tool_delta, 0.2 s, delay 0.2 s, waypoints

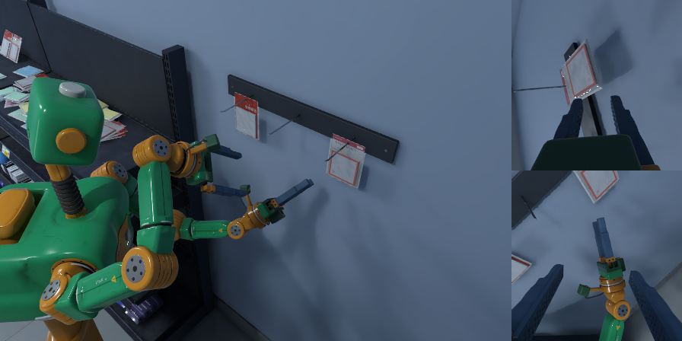R -39 551 670, 65 60 46, 13 51 -85, 80. L 133 656 759, 79 -60 13, 35 61 71, 34. Camera 1873, 0 63 78, 100 0 0

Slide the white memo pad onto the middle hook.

R500501500 L500500500
